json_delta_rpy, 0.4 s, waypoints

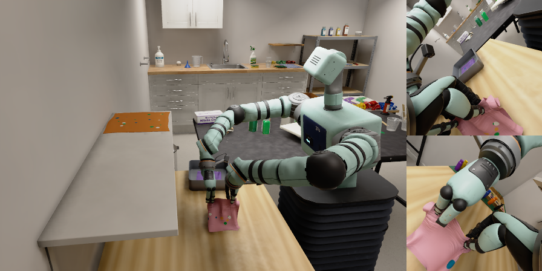R 545 108 884, 1 0 -100, 10 99 0, 0, tips 14 30 106, 19 42 106, 2 40 106. L 467 111 884, 0 0 -100, -14 99 0, 0, tips 12 -28 105, 18 -40 105, 4 -41 105. Base. Camera 673 964 1504, -11 -92 -38, -99 11 0

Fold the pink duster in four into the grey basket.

{"right": {"position": {"x": 0.7, "y": -34.5, "z": 26.7}, "rotation": {"roll": -0.1, "pitch": 0.1, "yaw": 0.1}, "thumb": {"thumb_x": 1.2, "thumb_y": 25.9, "thumb_z": -10.8}, "index": {"index_x": -3.2, "index_y": -14.3, "index_z": -6.5}, "middle": {"middle_x": 1.7, "middle_y": -7.7, "middle_z": -4.6}}, "left": {"position": {"x": -0.3, "y": -34.4, "z": 26.2}, "rotation": {"roll": 0.0, "pitch": 0.2, "yaw": 0.0}, "thumb": {"thumb_x": 3.0, "thumb_y": -24.0, "thumb_z": -9.6}, "index": {"index_x": -1.9, "index_y": 13.5, "index_z": -7.0}, "middle": {"middle_x": -0.2, "middle_y": 5.0, "middle_z": -2.8}}}
